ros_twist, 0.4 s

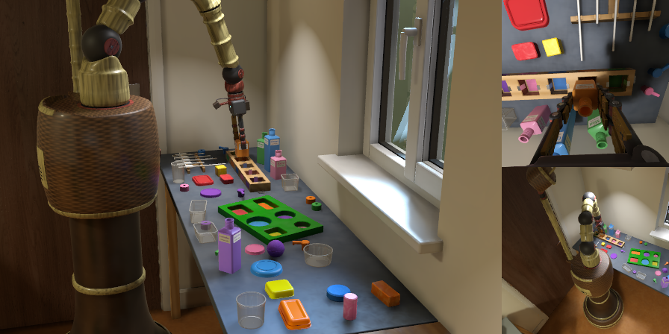R 584 226 885, 11 -2 -99, 11 99 -1, 47. Camera -247 -2188 1633, 32 89 -32, 94 -34 0

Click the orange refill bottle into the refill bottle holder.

twist: {linear: {x: 0.000, y: 0.018, z: -0.010}, angular: {x: 0.00, y: 0.00, z: 0.00}}
gripper: {position: 0.036}
